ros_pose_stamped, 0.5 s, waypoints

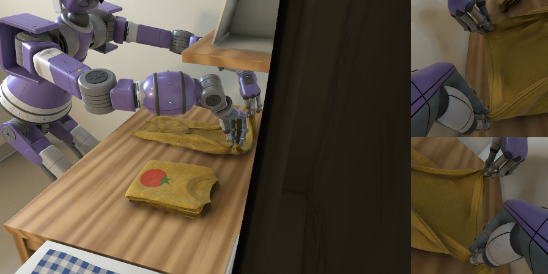R 696 -112 69, 17 -6 -98, 31 95 0, 0, tips 15 40 126, 22 53 126, 6 51 126, -12 47 122. L 711 105 77, 22 10 -97, -41 91 0, 0, tips 15 -37 126, 21 -52 126, 8 -50 125, -13 -47 122. Base. Camera 866 -1010 592, -24 84 -49, 96 29 3
right_pose: {position: {x: 0.6961, y: -0.1116, z: 0.0688}, orientation: {x: 0.158, y: 0.983, z: -0.016, w: 0.090}}
right_gripper: {position: 0.0000}
right_thumb: {thumb_x: 0.0153, thumb_y: 0.0403, thumb_z: 0.1257}
right_index: {index_x: 0.0215, index_y: 0.0530, index_z: 0.1263}
right_middle: {middle_x: 0.0061, middle_y: 0.0509, middle_z: 0.1263}
right_ring: {ring_x: -0.0125, ring_y: 0.0473, ring_z: 0.1217}
left_pose: {position: {x: 0.7106, y: 0.1049, z: 0.0772}, orientation: {x: -0.208, y: 0.971, z: 0.025, w: 0.119}}
left_gripper: {position: 0.0000}
left_thumb: {thumb_x: 0.0153, thumb_y: -0.0372, thumb_z: 0.1256}
left_index: {index_x: 0.0211, index_y: -0.0517, index_z: 0.1261}
left_middle: {middle_x: 0.0083, middle_y: -0.0500, middle_z: 0.1255}
left_ring: {ring_x: -0.0126, ring_y: -0.0471, ring_z: 0.1218}
base: {forward: 0.0000, left: 0.0000, turn_left: 0.000}

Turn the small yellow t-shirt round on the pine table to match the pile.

right_pose: {position: {x: 0.7041, y: -0.1065, z: 0.0550}, orientation: {x: 0.158, y: 0.982, z: -0.015, w: 0.098}}
right_thumb: {thumb_x: 0.0199, thumb_y: 0.0824, thumb_z: 0.1030}
right_index: {index_x: 0.0188, index_y: 0.0283, index_z: 0.1142}
right_middle: {middle_x: 0.0047, middle_y: 0.0378, middle_z: 0.1191}
right_ring: {ring_x: -0.0125, ring_y: 0.0475, ring_z: 0.1217}
left_pose: {position: {x: 0.7194, y: 0.0988, z: 0.0658}, orientation: {x: -0.208, y: 0.969, z: 0.027, w: 0.129}}
left_thumb: {thumb_x: 0.0200, thumb_y: -0.0795, thumb_z: 0.1028}
left_index: {index_x: 0.0186, index_y: -0.0265, index_z: 0.1138}
left_middle: {middle_x: 0.0048, middle_y: -0.0386, middle_z: 0.1189}
left_ring: {ring_x: -0.0126, ring_y: -0.0473, ring_z: 0.1217}
base: {forward: -0.0005, left: -0.0001, turn_left: -0.001}
